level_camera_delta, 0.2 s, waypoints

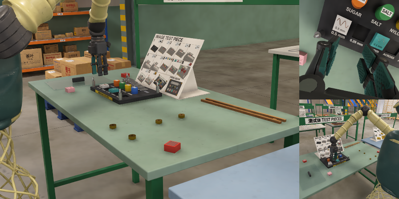R -260 351 1784, 0 100 0, 61 0 -79, 47. Base. Camera 466, -1 27 96, 100 3 0

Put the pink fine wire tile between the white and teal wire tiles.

R501500500500500500500 B499500535
